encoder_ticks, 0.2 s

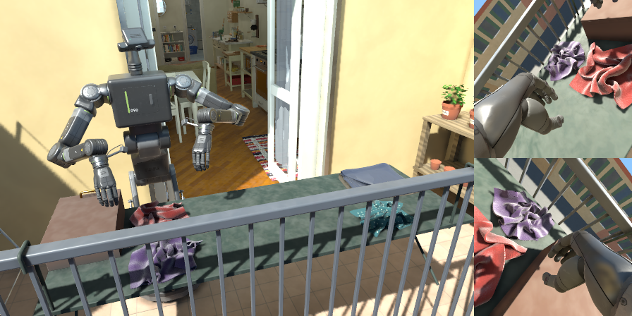R joints 40 32 -38 101 31 -79 30, 532 -178 932, 0 0 -100, 99 16 0, 30, tips 15 24 124, 21 70 125, 4 70 125, -12 70 122, -28 72 109. L joints 46 51 -45 114 57 -72 18, 465 194 982, 0 0 -100, -86 51 0, 31, tips 15 -23 124, 21 -69 126, 4 -70 125, -12 -70 121, -27 -73 110. Torso joints 358. Base. Camera 1779 -34 1623, -87 26 -42, 31 95 -4
2501,2413,1613,3196,2401,1146,2388,30,15,24,124,21,70,125,4,70,125,-12,70,122,-28,72,109,2570,2626,1539,3346,2696,1230,2258,31,15,-23,124,21,-69,126,4,-70,125,-12,-70,121,-27,-73,110,358,0,0,2048

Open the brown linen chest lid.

2471,2441,1633,3248,2400,1150,2410,40,15,18,124,21,76,125,4,76,125,-12,76,122,-28,78,109,2570,2627,1539,3348,2696,1229,2259,31,14,-23,124,21,-69,126,4,-71,125,-12,-69,121,-27,-73,110,358,0,0,2048
